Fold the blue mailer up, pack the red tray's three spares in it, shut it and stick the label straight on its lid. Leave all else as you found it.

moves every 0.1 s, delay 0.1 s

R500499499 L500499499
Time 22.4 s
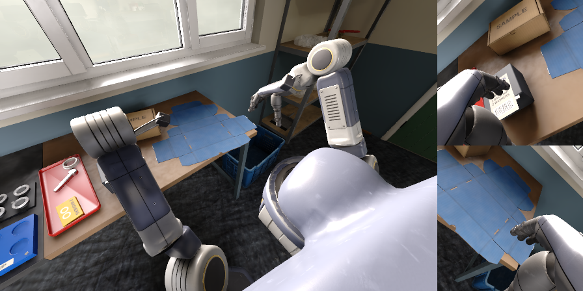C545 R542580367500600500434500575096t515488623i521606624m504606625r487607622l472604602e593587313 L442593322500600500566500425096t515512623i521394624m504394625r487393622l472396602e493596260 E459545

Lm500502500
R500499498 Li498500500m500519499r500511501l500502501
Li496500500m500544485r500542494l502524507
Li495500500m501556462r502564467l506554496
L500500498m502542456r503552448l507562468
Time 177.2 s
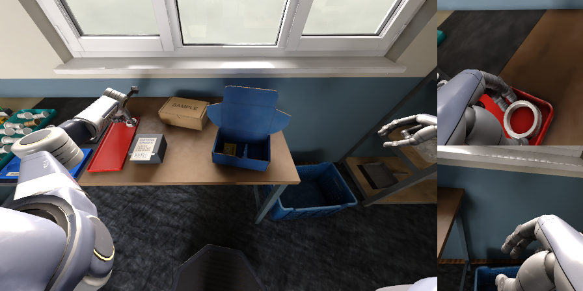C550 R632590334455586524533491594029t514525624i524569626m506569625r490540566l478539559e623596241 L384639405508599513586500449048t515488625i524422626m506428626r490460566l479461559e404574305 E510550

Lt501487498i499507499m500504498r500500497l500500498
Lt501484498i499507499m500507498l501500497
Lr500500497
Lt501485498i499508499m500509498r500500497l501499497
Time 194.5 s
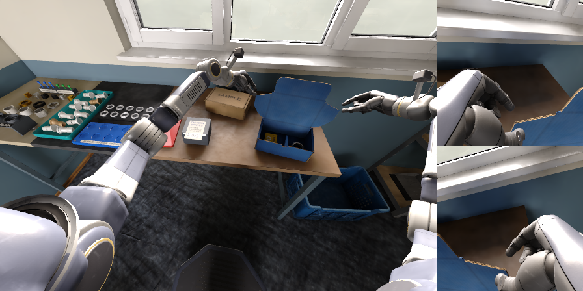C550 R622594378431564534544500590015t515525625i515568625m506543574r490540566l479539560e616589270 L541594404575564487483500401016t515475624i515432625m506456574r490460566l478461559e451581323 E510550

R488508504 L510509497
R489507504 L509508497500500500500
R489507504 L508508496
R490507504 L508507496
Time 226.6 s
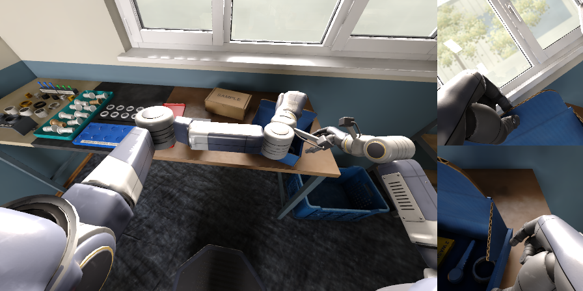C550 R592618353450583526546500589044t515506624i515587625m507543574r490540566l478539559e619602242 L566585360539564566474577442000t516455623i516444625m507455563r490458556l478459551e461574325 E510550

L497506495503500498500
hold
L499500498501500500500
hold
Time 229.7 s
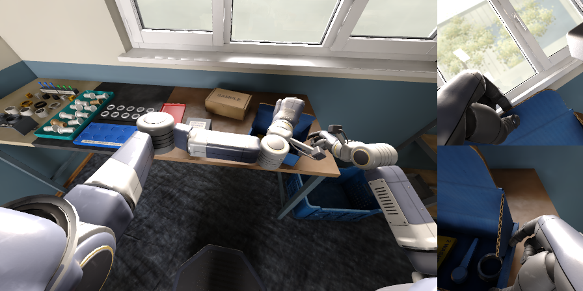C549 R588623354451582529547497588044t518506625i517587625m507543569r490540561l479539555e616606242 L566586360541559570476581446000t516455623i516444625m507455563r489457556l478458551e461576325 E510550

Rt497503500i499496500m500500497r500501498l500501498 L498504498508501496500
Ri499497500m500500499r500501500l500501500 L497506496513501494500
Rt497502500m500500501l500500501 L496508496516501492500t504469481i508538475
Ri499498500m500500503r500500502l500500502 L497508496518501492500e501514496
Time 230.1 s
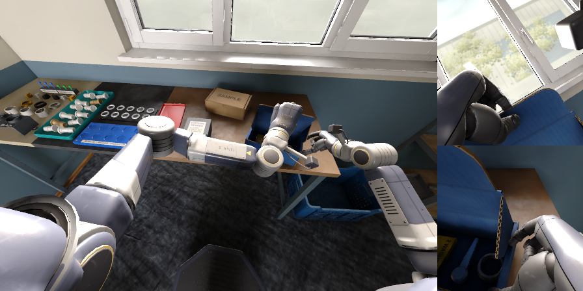C549 R588623354451582529546497589044t518506624i517587625m507543568r490541560l479540555e616606242 L565588358546544577481590460000t516455623i516444625m507455563r489457556l478458551e460581324 E510550

Rt497501500r500500502l500499502 L497509497518500492500e505511496
Rm500500503r500500502 L497509497518500491500e508512495
Rr500500502l501499502 L497510498518500491500t504470483i508538475
Ri498498501 L497512498518500491500
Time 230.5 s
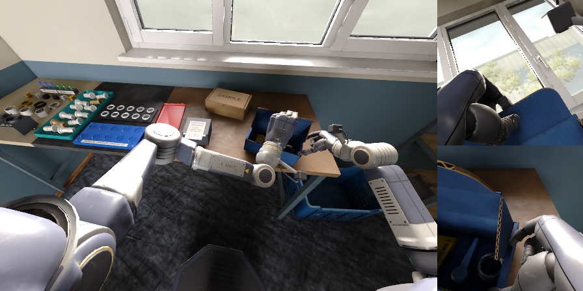C549 R588623354451582528546497589044t518506624i517587625m507543571r491541563l479539557e616605242 L565590357549517585493599485000t516455622i516443625m507455563r489457556l478458551e463586322 E510550

L497515497516500492500
Rm500500501 L497517497513500494500
Rt497500500r499500501 L498517498508500496500
Rt497503500i499496500r499500500 L498514500
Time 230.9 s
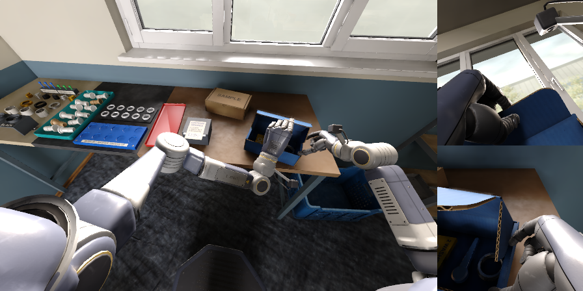C549 R588623354451582529546497589044t518507625i516588626m507543572r490541564l479539558e616606243 L564595355550496586502600504000t516454622i516443625m507455563r489457556l478458551e468592319 E510550

Rt497505500i499493500m500500498r500500498l500501499 L499510502500500500500t503472484
Rt497506500i499492500m500500497r500500497l500500498
Rt497505500m500500497l500500497 L501504504499500501500i509540474
Rt497504500i499493500m500500497r500500497l500500498
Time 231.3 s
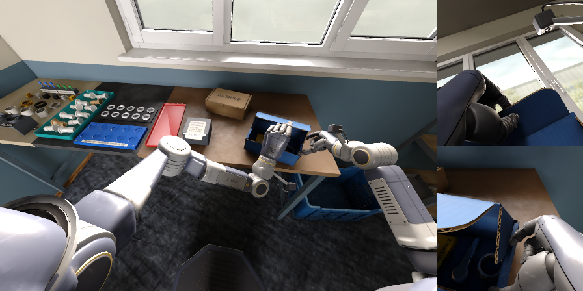C549 R588623354451582529546497589044t519507625i516588625m507543569r490540561l479539555e616606243 L564596354551495586502600504000t516454622i516443625m507455563r489457556l478458551e468593318 E510550

Rt497503500i499494500r500501498l500501498
Rt497502500i499495500r500501499l500501499 L500505504t503478489i508535479
Ri499496500m500500501r500500501l501500500 L501506504499499501500t503482492i507532483
Rt497501500l501500501 L501509505498498501500t502485494i506529485
Rt496500500i499496501m500500502r500500502l501500502 L502513505497498502500t502486494i506527486
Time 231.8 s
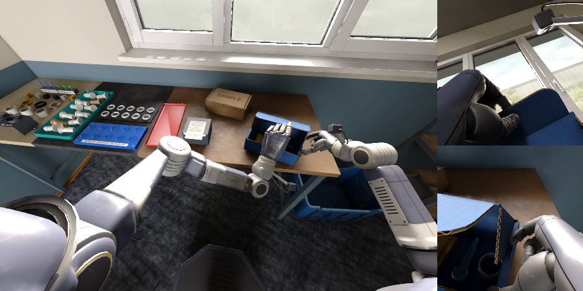C549 R588623354451582529546497589044t519507625i516589625m507543568r490541561l479540555e616606243 L564597354550496587502600504000t515454622i516443625m507455563r489457556l478458551e469593318 E510550

Ri499496501m500500502r500500502l500500502 L503516505496498502500t501487495i505526488
Rt495499500r500500502 L503516506495499503500t502488495i505525488
R498509500t495501500i499495500m500500502 L504515507494499503500i505523489
Rt495505500i499491500m500500499r500500499 L504513508494500503500e502498500
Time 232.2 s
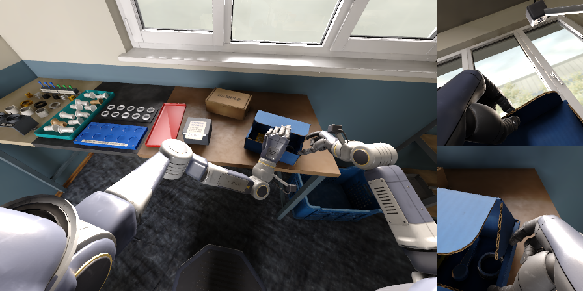C549 R588623354451582529547497588044t520507625i516589626m507543571r490541563l479540557e616606243 L564602355548501588499600499000t515458624i516446624m507455563r489457556l478458551e469595317 E510550

Rt496507500i500489500m500500497r500500497l500500498 L504511507494500503500t502483493i504519491e502498500
Ri499490500 L503509506495500503500t502483494
Rt495505500i499491500m500500497r500500497l501501498
Rm500500497r500501498l501501498 Lt502483493
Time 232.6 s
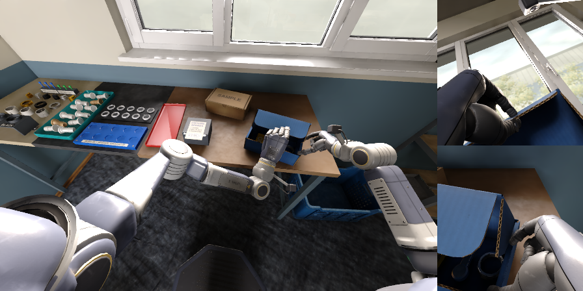C549 R588623354451582529547497588042t520508625i516588625m507543568r490541560l478540555e616606243 L565605357548507588497600493000t515461625i516445624m507455563r489457556l478458551e469595317 E510550

Rt495502500i499494501m500501498l500501498 Li504519492
Rt495501500i499495501m500501500l500500499
Rt495500499i499496500m500500502r499500501l500499501
Rm500500503r500500502l500499502 Lt501491497i502510496
Rt496503500i500493500 L501505503496502502500t500501500i500501500
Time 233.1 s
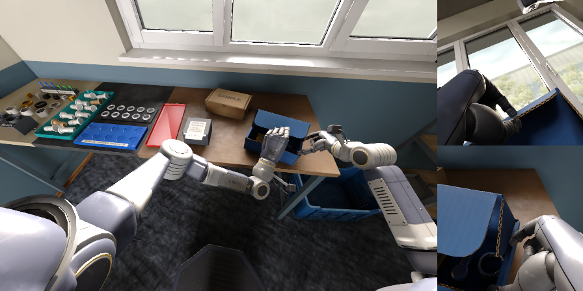C549 R588623354451582529547496588043t520508624i516588625m507544568r490541560l478540554e616606243 L565605357548507588497600494000t515461624i516445624m507455563r489457556l478458551e469595317 E510550

Rt495502500i499494500m499500500 L500504502495504502500t500502500i500499500
Rt495501500i499496500 L498501501495505502500t500502500i500498500
Rt495501500m500500501 L497498500494505502500t500503500i500498500
Rt495500500i499498501r500499501l501500501 L496496499493505503500t500510500i499492500m500500502r500501502l500501501
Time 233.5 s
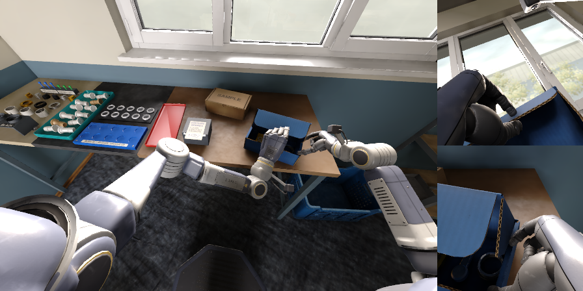C549 R588623354451582529547497588043t520507625i516587625m506544568r490542561l478540555e616606242 L564605356553514584494599487001t515464625i516441625m507455563r489457556l478458551e464593318 E510550

Rm500500502r500499502 L496494498491504504500t500517500i499481500m500503504r501503503l501502505
Rm500500502l501500502 L497492498489502505500t500519499i499475499m500501507r500501505l500501503
Rt495500500i499499500r499500502 L499490499487501506500i500477499r500501503l501502505
Rm500500502 L500488499485501506500t500507500i501485499m499500506r500500502l500500503e490486507
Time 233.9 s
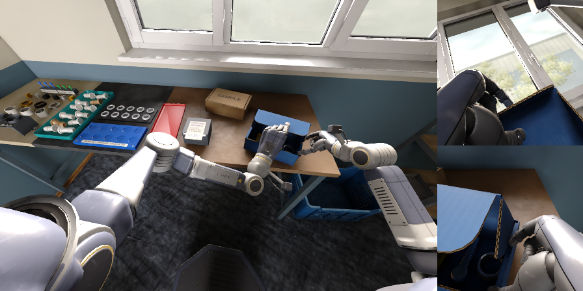C549 R588623354451582529547496588043t520507625i516586625m506544570r491541563l479540557e616606242 L563603355555528579488596475028t515481624i515419625m507457568r490459560l478459554e458590321 E510550

L499488499484500507500t500502500i500498500m499500505r500499504l501500502
Rr500500501l500500501 L499487500483500508500i500509501r500499504l501500502
Rt495499500 L500486501483500508500i499511501m500499502
Rm500500501 L501486501482500509500i500509501r500500502e499478507
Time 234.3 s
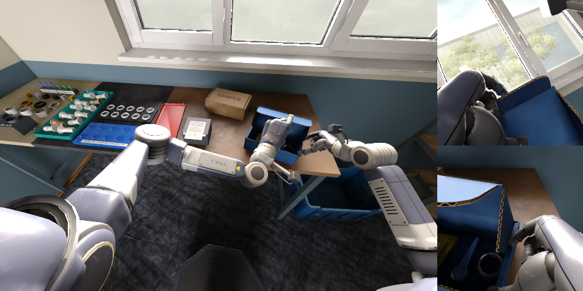C549 R588623354451582529546497588043t520507625i516587625m506544572r490541564l479540558e616606242 L563598355551552569478585452034t515485624i515416625m506457574r490458564l479460558e454583323 E510550

L501487502481500509500r500501501l500500501e501475507
Rt495500500 L501487503481500509500l500501501e503474506
L501486504481500509500r500501501e505473505
L502484505481500509500e507472504
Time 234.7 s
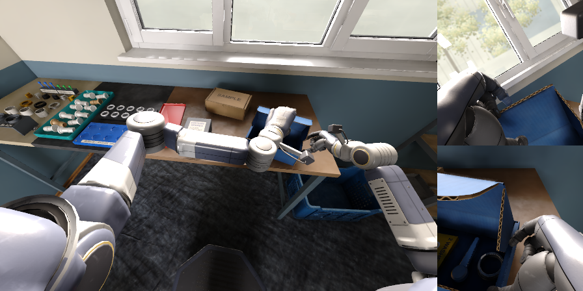C549 R588623354451582529546497588043t520507625i516587625m506544573r490541564l479540558e616606242 L563593355542575551468565431031t515485624i515422626m506456574r490459565l478461559e455572326 E510550

L503480507481500509500e509471503
L504475509482500509500e512468502
L507477514483500508500
L510485520483500508500
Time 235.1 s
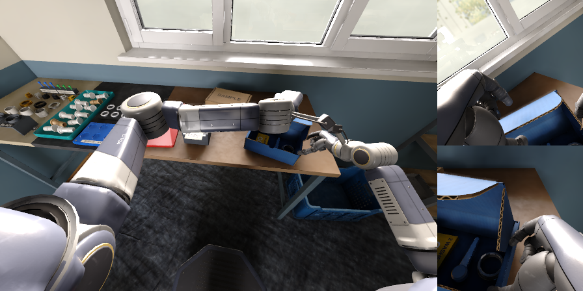C549 R588622354451582529546497588043t520507625i516587625m506544573r490541564l479540558e617605242 L564583358531590529461540417030t515485624i515422626m506456574r490460566l478461559e461558327 E510550

L511494521485500507500
L509499517489500505500
L504501511494500502500
L500501505
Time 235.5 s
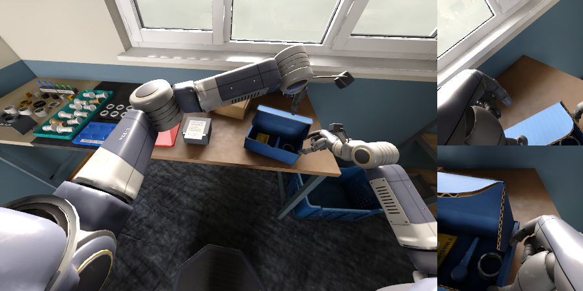C550 R588622354451582529546497589043t520507625i516587625m506544573r490541564l479540558e616605242 L568581365523597510459519411030t515485624i515422626m506456574r490460566l478461559e469555325 E510550

L499501501499500500500
hold
hold
L500504501
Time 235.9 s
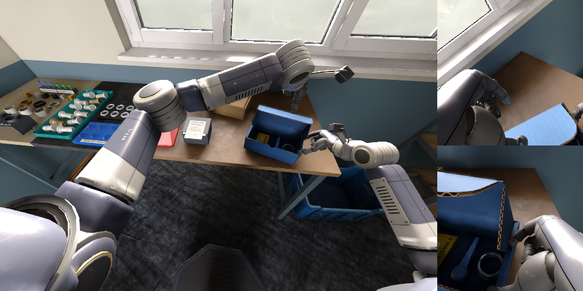C550 R588622354451582529546497588043t520507625i516587625m506544573r490541564l479540558e616605242 L568581366523597508459517411030t515485624i515422626m506456574r490460566l478461559e469555325 E510550

L500508501499499501500
L500512500
L499515498
L497515495502500499500
